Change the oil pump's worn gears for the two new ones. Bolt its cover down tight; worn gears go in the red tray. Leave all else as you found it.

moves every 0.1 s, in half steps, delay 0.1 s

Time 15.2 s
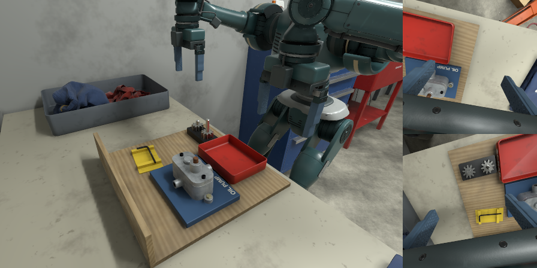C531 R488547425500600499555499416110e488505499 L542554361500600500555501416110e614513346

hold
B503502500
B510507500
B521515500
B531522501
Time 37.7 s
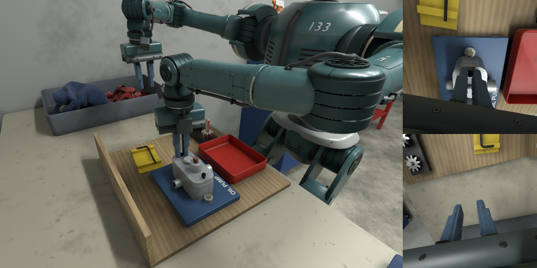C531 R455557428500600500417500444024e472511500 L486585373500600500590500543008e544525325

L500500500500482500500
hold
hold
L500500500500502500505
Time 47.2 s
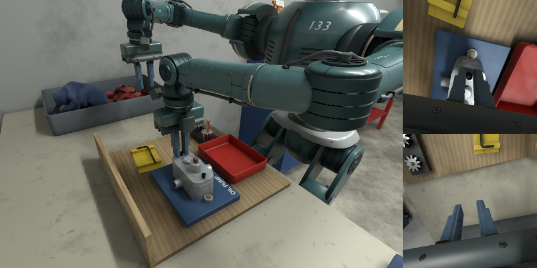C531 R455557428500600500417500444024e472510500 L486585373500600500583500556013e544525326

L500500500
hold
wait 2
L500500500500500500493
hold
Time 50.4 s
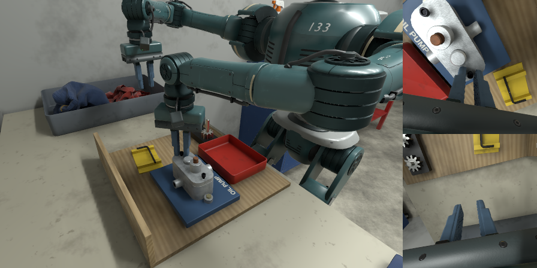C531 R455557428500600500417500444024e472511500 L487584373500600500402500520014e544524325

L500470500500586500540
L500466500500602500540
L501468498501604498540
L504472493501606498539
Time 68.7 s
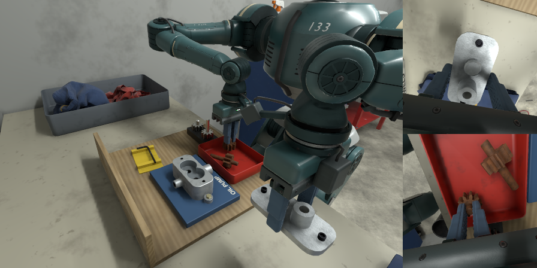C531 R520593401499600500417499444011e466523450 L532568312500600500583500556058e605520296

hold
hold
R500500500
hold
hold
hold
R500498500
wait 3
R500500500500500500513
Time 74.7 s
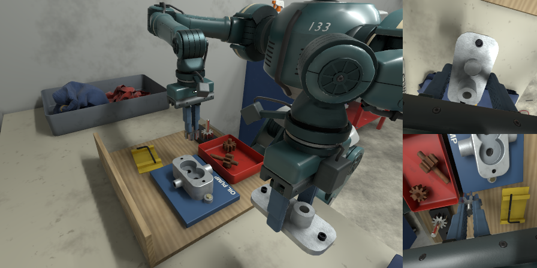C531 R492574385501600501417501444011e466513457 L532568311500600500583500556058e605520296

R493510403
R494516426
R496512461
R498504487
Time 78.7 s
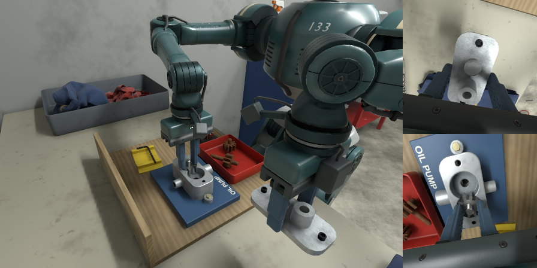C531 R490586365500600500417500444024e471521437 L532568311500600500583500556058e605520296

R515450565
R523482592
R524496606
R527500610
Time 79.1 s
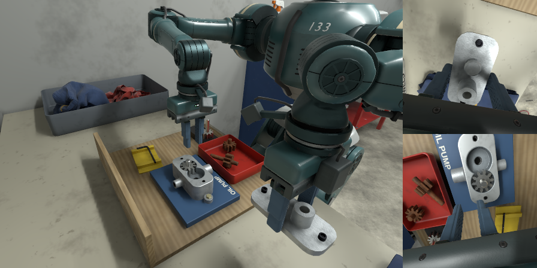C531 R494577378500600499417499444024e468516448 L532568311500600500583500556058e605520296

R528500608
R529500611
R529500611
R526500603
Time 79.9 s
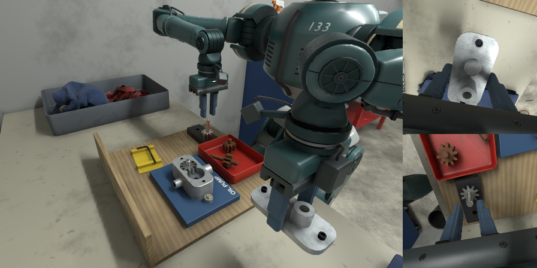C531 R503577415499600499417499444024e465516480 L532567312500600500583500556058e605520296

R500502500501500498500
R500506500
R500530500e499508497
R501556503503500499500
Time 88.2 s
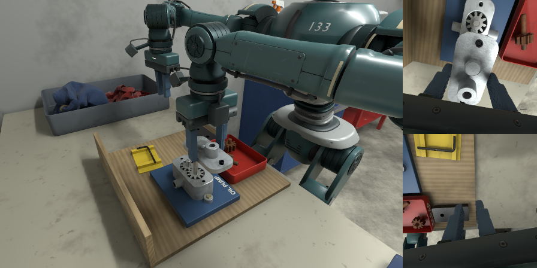C531 R468562425500600499434501575020e472511500 L500568354501600500583500556058e560519310

R492498519 L478530529
L492524507
hold
hold
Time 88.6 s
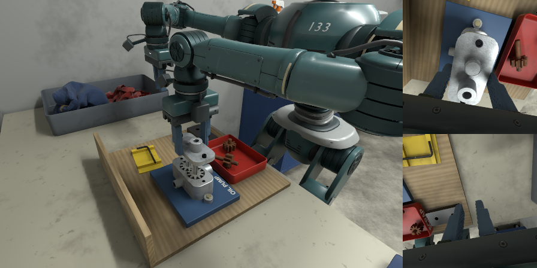C531 R465561432500600500445500583020e475512506 L494573362500600500583500556058e552521316

L502498501
R500500500
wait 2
L500502500
L500508500
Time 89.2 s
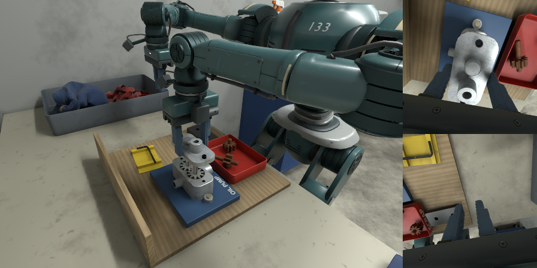C531 R465561432499600500444500583020e475512506 L494573363500600500583500556058e553521316

L500512500
L500510500
L500510500
L500510500
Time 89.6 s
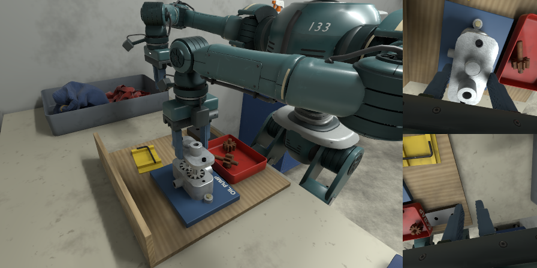C531 R465561432499600500444500583020e475512506 L494576363500600500583500556058e553522316

L500510500
L500510500
L500510500
L500510500
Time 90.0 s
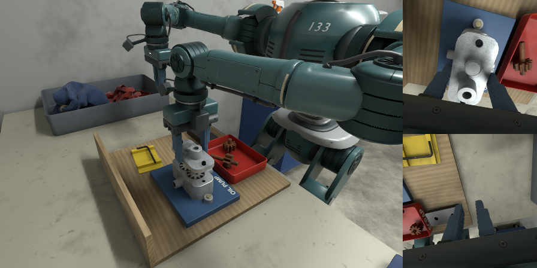C531 R465561432499600500444500583020e475512506 L493578363500600500583500556058e552523316

L500510500
L500510500
L500510500
L500510500
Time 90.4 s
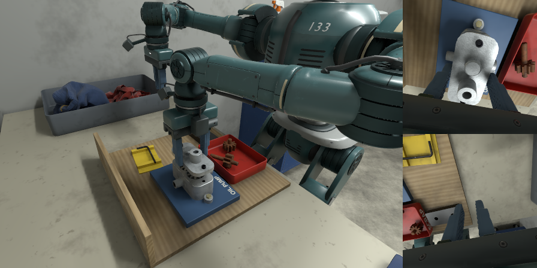C531 R465561432499600500444500583020e475512506 L493581362500600500583500556058e552525316

L502510501
L502510501
L500510500
L500510500
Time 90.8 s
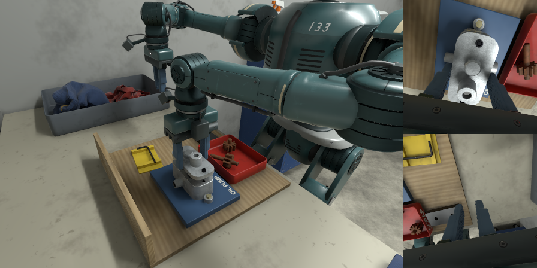C531 R465561432499600500444500583020e475512506 L494583363500600500583500556058e553526316

L500508500
L500506500
hold
L500502500
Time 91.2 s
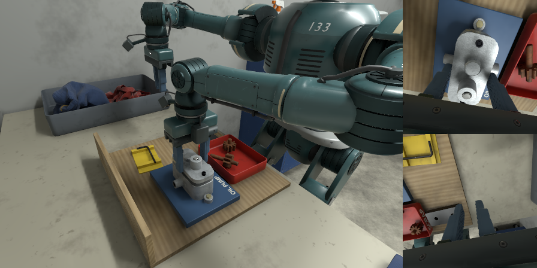C531 R465561432499600500444500583020e475512506 L494585363500600500583500556058e553527316

L500502500
L500502500
L500502500
hold
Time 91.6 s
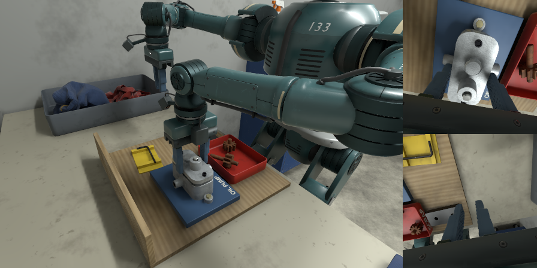C531 R465561432499600500444500583020e475512506 L493585362500600500583500556058e553527316

hold
hold
L500500500
L500502500
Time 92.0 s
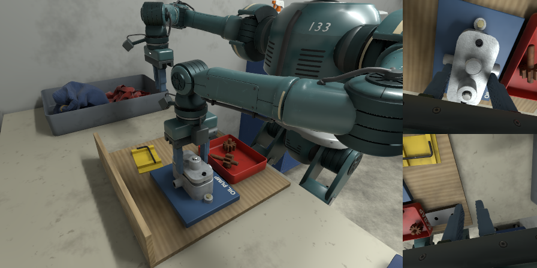C531 R465561432499600500444500583020e475512506 L494586362500600500583500556058e553527316

L500504500
hold
L500502500
L500502500
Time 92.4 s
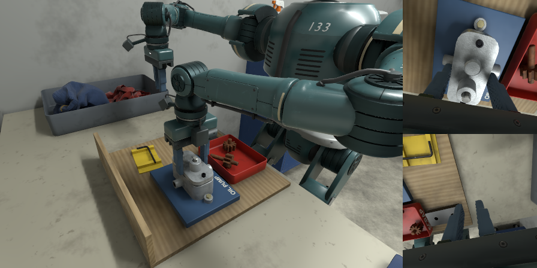C531 R465561432499600500444500583020e475512506 L494586362500600500583500556057e553527316

L500504500
L500504500
hold
hold
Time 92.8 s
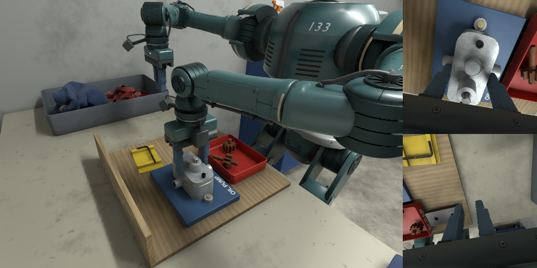C531 R465561432499600500444500583020e475512506 L493587362500600500583500556058e553528316

L501502498500500500512
hold
L500502500
hold
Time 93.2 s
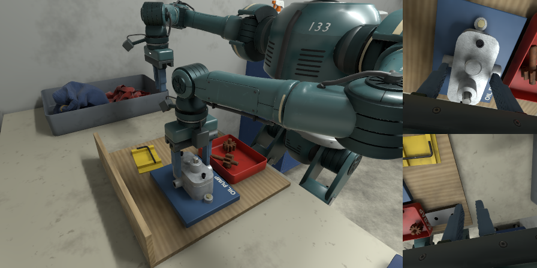C531 R465561432499600500444500583020e475512506 L494587362500600500583500556070e553528316

hold
hold
L501458498
L503422495
L514430483
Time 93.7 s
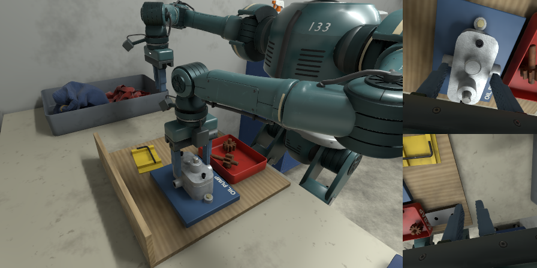C531 R465561432499600500444500583020e475512506 L494584362500600500583500556070e553526316

L524462468500500500460
L531486455500500500460
L533496452501500498460
L522500468501500498460
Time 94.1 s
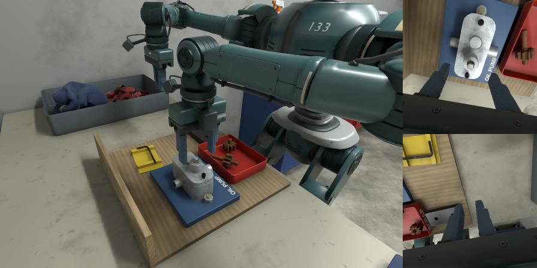C531 R465561432499600500444500583020e475512506 L499574355499600500583501556056e561522309

L508500489500500500463
hold
hold
hold
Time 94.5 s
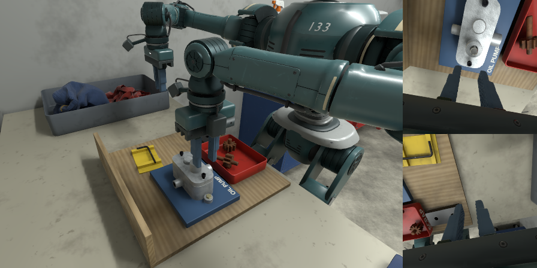C531 R465561432499600500444500583020e475512506 L501574352500600500583500556020e562522308

hold
L497530501
L497556501
L500554500
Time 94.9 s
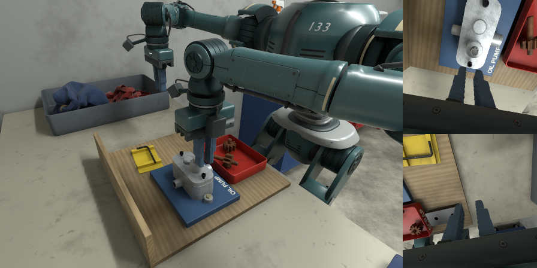C531 R465561432499600500444500583020e475512506 L501576352499600500583500556014e562523308

L500534500500502500500
L500516500
hold
hold
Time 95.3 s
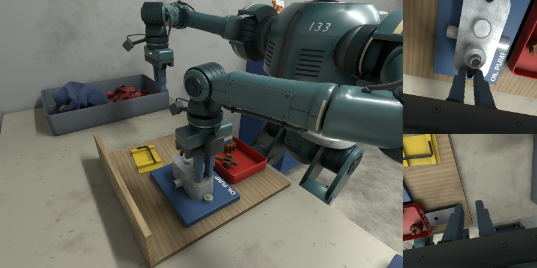C531 R465561432499600500444500583020e475512506 L501585352500600500583500555014e562527309

hold
L507500492
L512500486
L514500491
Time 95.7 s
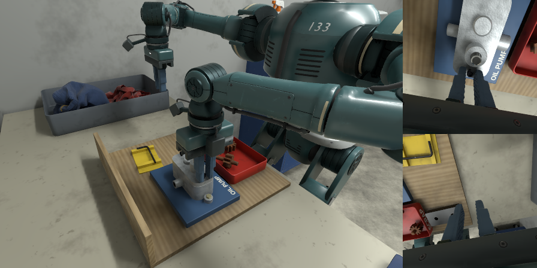C531 R465561432499600500444500583020e475512506 L501585351500600500583500555014e563527308

L512500504
L498500520
L487500532
L479500523501500498500
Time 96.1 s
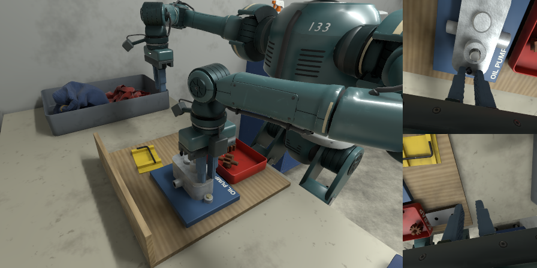C531 R465561432499600500444500583020e474512506 L502585352499600499583501556015e564527307

L478500502
L494500478
L514500469
L523500478
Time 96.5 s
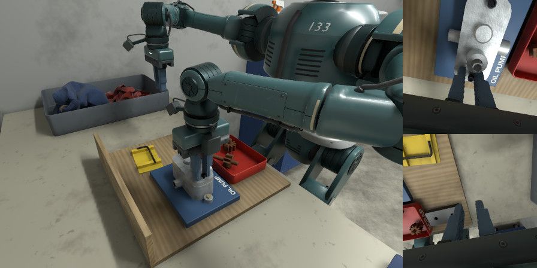C531 R465561433499600500444500583020e475512506 L500585351500600500583499555015e563527308

L521500500
L504500522
L487500532
L479500523
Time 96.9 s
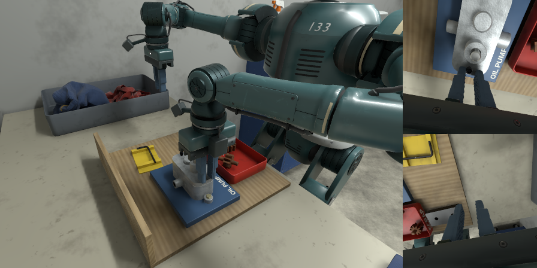C531 R465561432499600500444500583020e475512506 L502585352500600499583501556015e564527308

L479500500
L494500478e507494495
L513500471e522490485
Re501494498 L521500477
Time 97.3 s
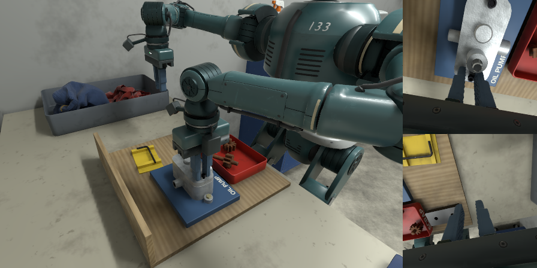C531 R465561433499600500444500583020e475512506 L500585352500600501583499555015e561527309

L521500500
L506500523
L487500532
L479500523
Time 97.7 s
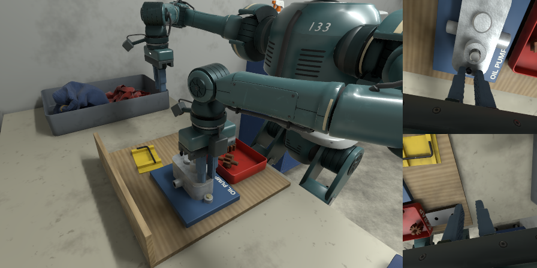C531 R465561432499600500444500583020e475511506 L501585353500600499583501556015e562526309

L479500500
L494500477
L514500469
L521500477
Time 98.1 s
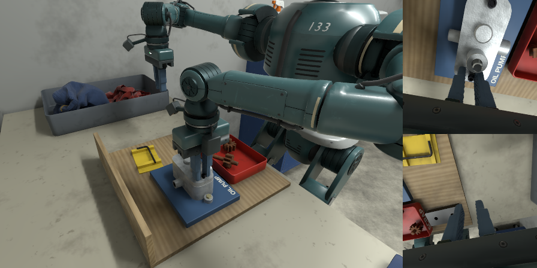C531 R465561433499600500444500583020e475511506 L500585352501600500583499555015e561526309

L522500498
L506500523
L487500532
L479500523
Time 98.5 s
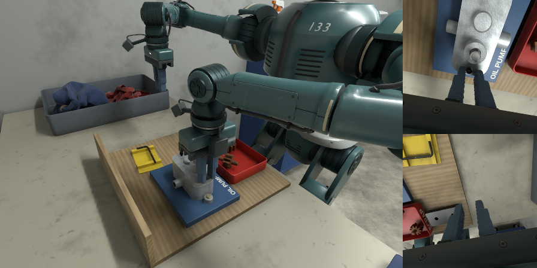C531 R465561432499600500444500583020e475512506 L502585352499600499583501556015e564526308

L479500500
L496500478
L514500469
L521500477
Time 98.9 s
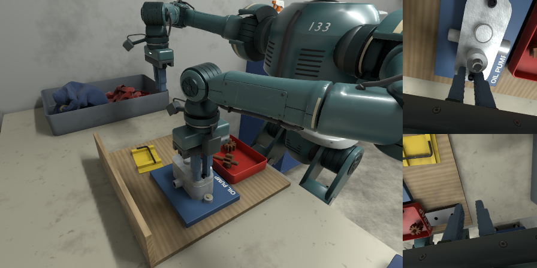C531 R465561433499600500444500583020e475511506 L500585352500600500583500555015e561526309

L520500502
L506500523
L487500532
L479500523
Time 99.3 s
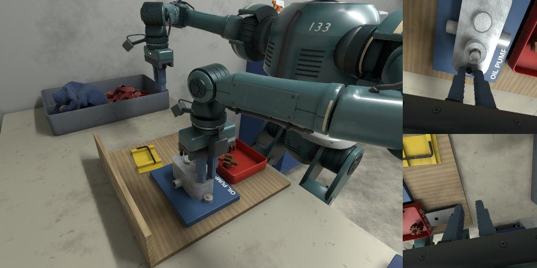C531 R465561432499600500444500583020e475512506 L502585352499600499583501556015e564526308

L479500500
L496500478
L514500469
L520500479
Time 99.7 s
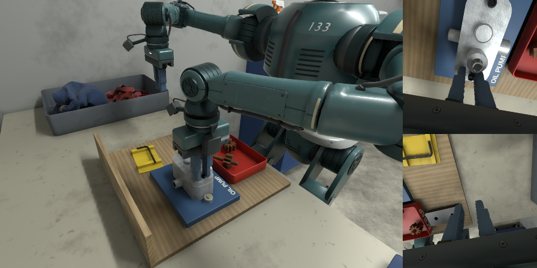C531 R465561433499600500444500583020e475511506 L500585352500600500583499555015e561526309

L520500502
L506500523
L487500532
L479500523
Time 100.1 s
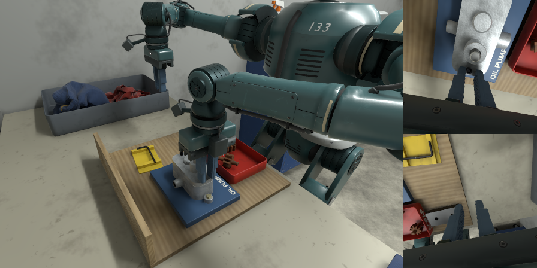C531 R465561432499600500444500583020e475512506 L501585352499600499583501556015e564526308

L479500500
L494500477
L514500469
L521500477
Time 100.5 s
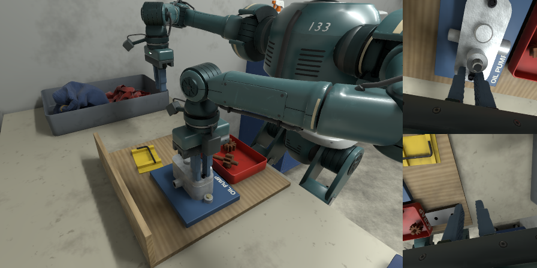C531 R465561433499600500444500583020e475511506 L500585352501600500583499555015e561527309

L521500500
L506500523
L486500534
L483500527
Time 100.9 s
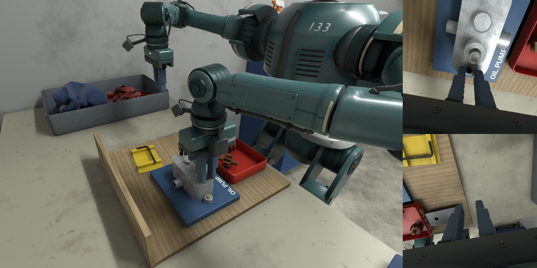C531 R465561432499600500444500583020e475512506 L502585352499600499583501556015e564527308

L488500509
L499500493
L506500485
L507500490
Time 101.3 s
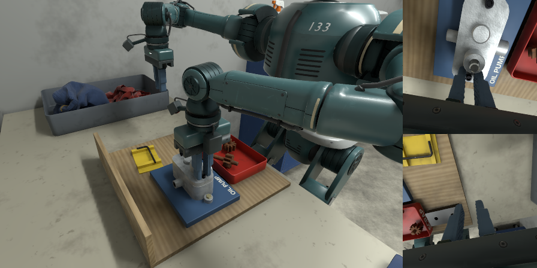C531 R465561432499600500444500583020e475512506 L500585352500600500583500556014e562527309

hold
L500500500
hold
L501500498
L507500492
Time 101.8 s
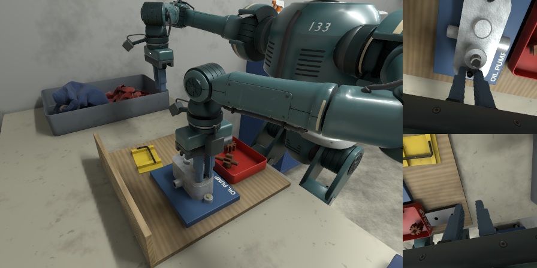C531 R465561432499600500444500583020e475512506 L501585352500600500583500556014e562527309

L510500485
L513500493
L511500506
L498500521
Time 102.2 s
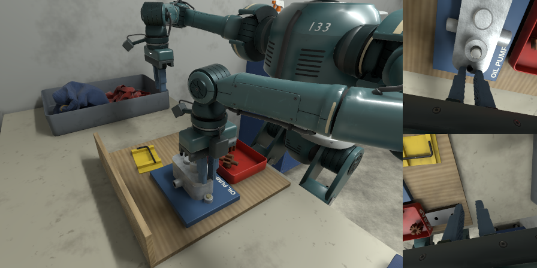C531 R465561432499600500444500583020e475512506 L503585350500600500583500556015e564527307

L486500531
L479500523
L479500500
L494500477
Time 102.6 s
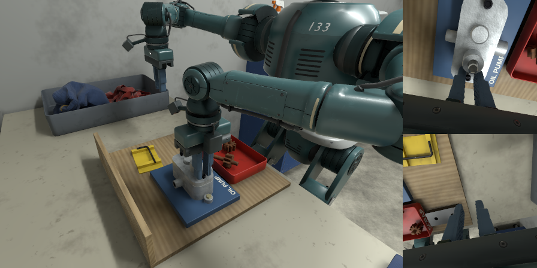C531 R465561432499600500444500583020e475512506 L499585354500600499583500556014e561527309

L514500469
L520500479
L521500500
L506500523
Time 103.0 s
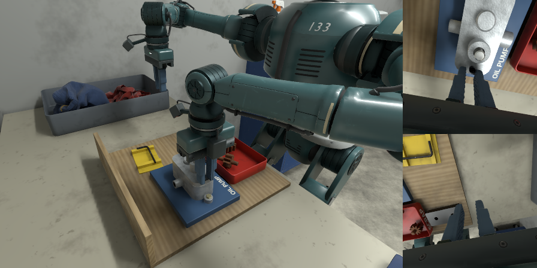C531 R465561432499600500444500583020e475512506 L502585350500600500583500556014e564527308

L487500532
L478500524
L479500500
L494500477
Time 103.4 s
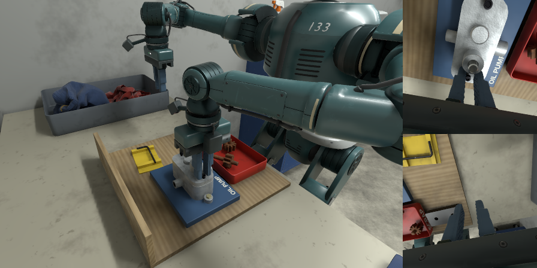C531 R465561432499600500444500583020e475512506 L499585354500600500583500556014e561527309

L514500469
L521500477
L520500502
L505500525
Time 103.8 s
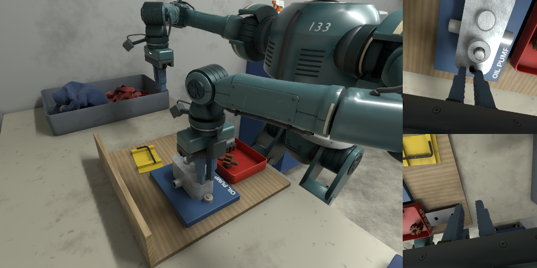C531 R465561432499600500444500583020e475512506 L502585350500600500583500556014e564527308

L487500532
L479500523
L479500500
L494500477
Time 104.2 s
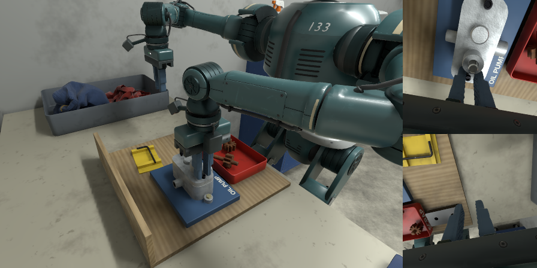C531 R465561432499600500444500583020e475512506 L499585353500600500583500556015e560527310

L514500469
L521500477
L521500500
L506500523e490492506
